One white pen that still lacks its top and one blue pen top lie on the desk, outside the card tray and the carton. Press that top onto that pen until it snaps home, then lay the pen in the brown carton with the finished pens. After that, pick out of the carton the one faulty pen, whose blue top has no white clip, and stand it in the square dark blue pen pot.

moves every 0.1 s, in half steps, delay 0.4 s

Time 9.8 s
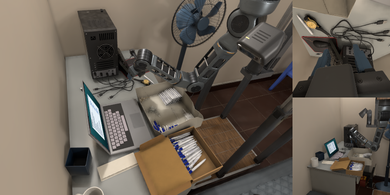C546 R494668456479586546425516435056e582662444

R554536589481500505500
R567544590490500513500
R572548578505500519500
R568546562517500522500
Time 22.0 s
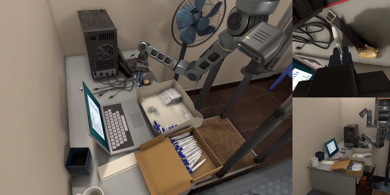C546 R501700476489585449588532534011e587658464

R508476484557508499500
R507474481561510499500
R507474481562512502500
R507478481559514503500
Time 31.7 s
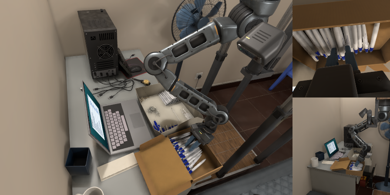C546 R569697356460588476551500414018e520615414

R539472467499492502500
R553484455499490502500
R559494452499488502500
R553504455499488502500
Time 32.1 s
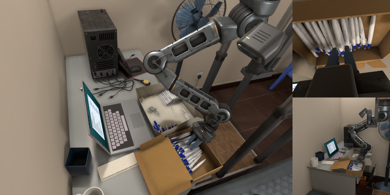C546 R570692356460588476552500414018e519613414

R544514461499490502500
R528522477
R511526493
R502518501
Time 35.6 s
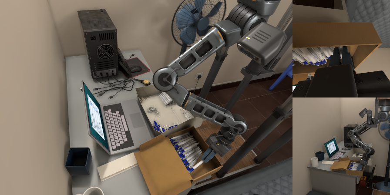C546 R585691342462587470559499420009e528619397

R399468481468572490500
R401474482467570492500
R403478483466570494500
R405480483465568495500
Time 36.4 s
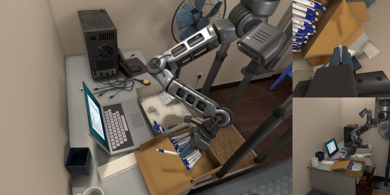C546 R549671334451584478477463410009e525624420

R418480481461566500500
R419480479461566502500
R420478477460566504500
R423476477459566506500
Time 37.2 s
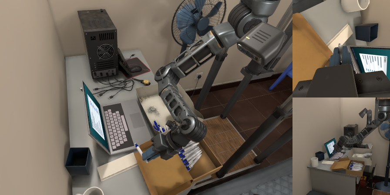C546 R510665326437578491422437501009e537637418

R413458482461564518500e490468440
R403452486463564522500
R393450491466562526500
R383450500468560530500
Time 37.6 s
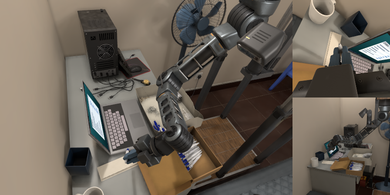C546 R492660321431572503441442556009e538636408

R387456513470556534500
R397468531476552537500
R419486545482546534500
R453502551490536529500
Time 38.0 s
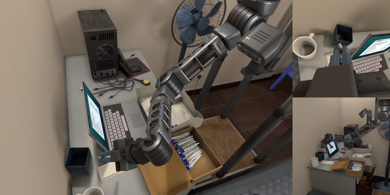C546 R471651319426564520486456589009e536627394

R480506541495522520500
R496500519498508511500
hold
R503496499
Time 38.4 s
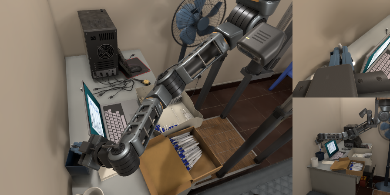C546 R448646325424551540531475592009e533616382

hold
R502500501
R502510501e495510501
R502526501e495526501
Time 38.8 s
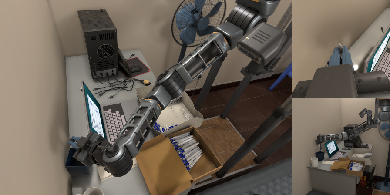C546 R445647331424545546542481588009e534616382

R501540503e500540500
R502548501e504542498
R502546501e502542497
R502540501e501542498
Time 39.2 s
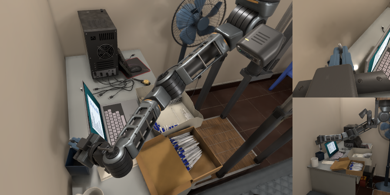C546 R445651331424545546542480589009e533619382

R502538501e500542500
R503538502e500542500
R501536503e500542500
R501532503e500542500
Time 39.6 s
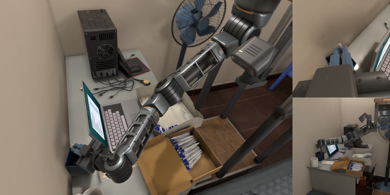C546 R445662330424545546542480589009e534628382

R502524501e496538502
Re497520501
R501498503
hold
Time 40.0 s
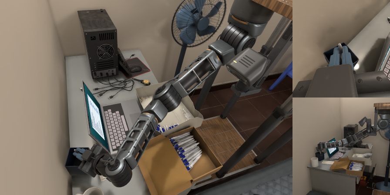C546 R445670331424545546542480589009e534635382

hold
hold
R502510504
R502522504
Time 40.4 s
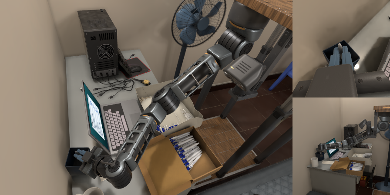C546 R445672331424545546542480589009e533640382

R504524505
R504518505
R502510504
hold
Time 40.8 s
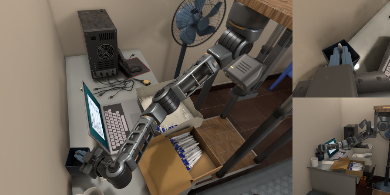C546 R445674331424545546542481589009e533641382

hold
hold
hold
hold
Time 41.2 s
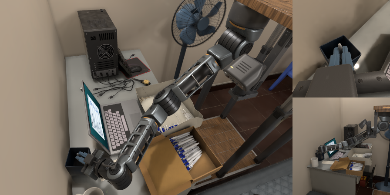C546 R446678331424545546542480589009e535642382

R501494503
hold
hold
hold
R502496501500500500518
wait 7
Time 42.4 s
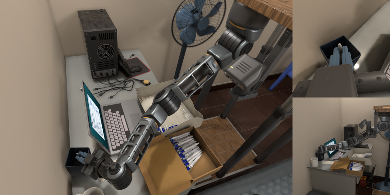C546 R445678331424545546542480589009e534642382

hold
hold
R509488496
R524470484
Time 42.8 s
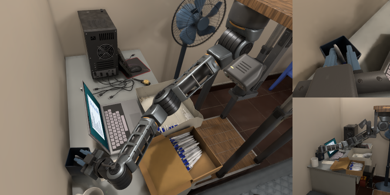C546 R445678331424545546542480589027e534642382

R539452470
R550440460
R554434458
R554434458
R548442463
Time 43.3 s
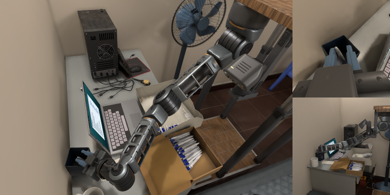C546 R449674329424545546542480589027e535642382

R538452472
R525468482
R511484493
hold
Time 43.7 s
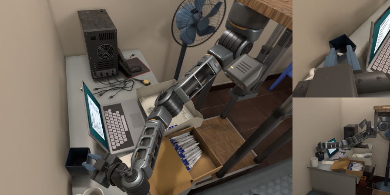C546 R460661319423545546542480589027e536640377

hold
hold
hold
hold
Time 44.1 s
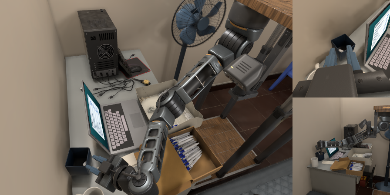C546 R464656316424545546542480589027e537637374

hold
hold
hold
hold
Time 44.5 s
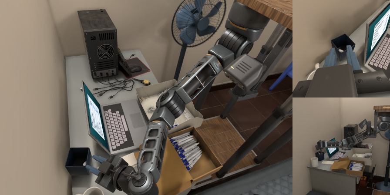C546 R464656316424545546542480589027e537637374

hold
hold
hold
hold
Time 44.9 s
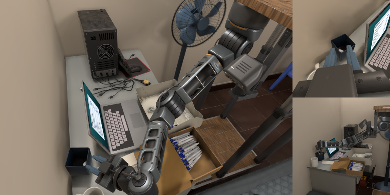C546 R464656316424545546542480589027e537637374

done
